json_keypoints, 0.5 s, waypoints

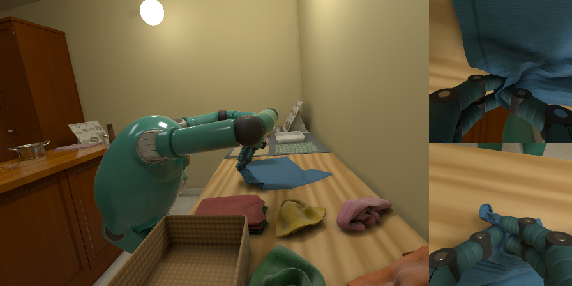R 405 -73 864, -55 2 -83, 3 100 1, 0, tips 0 -6 145, 12 8 146, -12 10 146. L 439 209 825, -56 2 -83, -3 -100 0, 0, tips 0 7 145, 12 -5 146, -12 -5 146. Base. Camera 301 -1035 1156, 0 98 -18, 99 -2 -12
{"right": {"points": [471.0, -76.0, 963.5, 404.3, -83.4, 863.6, 404.8, -63.4, 863.8], "thumb": [0.0, -6.2, 144.7], "index": [11.5, 7.6, 146.4], "middle": [-11.5, 10.0, 146.4]}, "left": {"points": [506.5, 206.9, 924.4, 438.9, 199.0, 825.2, 439.5, 219.0, 825.1], "thumb": [0.0, 7.4, 145.3], "index": [11.5, -4.6, 146.1], "middle": [-11.5, -5.1, 146.4]}, "base": [0.0, 0.0, 0.000]}

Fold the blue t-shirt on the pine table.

{"right": {"points": [525.2, -78.6, 960.9, 455.8, -86.6, 862.8, 456.3, -66.2, 862.9], "thumb": [0.0, 23.2, 124.6], "index": [11.5, -17.0, 132.8], "middle": [-11.5, -14.2, 133.6]}, "left": {"points": [527.1, 208.1, 919.9, 455.6, 199.4, 823.4, 456.0, 219.4, 823.4], "thumb": [0.0, -24.3, 124.1], "index": [11.5, 19.4, 132.0], "middle": [-11.5, 20.0, 132.0]}, "base": [-0.2, 0.1, 0.000]}
